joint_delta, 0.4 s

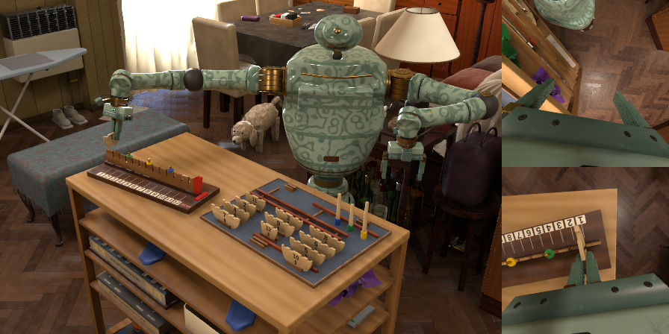R joints 120 103 -96 52 -126 99 -54, 247 -822 141, 27 -14 -95, -46 -89 0, 6. L joints 97 60 -93 132 121 -106 105, 371 234 95, 0 0 -100, 0 100 0, 110. Torso joints 303. Base. Camera 2096 -95 1016, -88 -10 -47, -11 99 -1

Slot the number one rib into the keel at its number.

R509506447504546451522495 B500500500
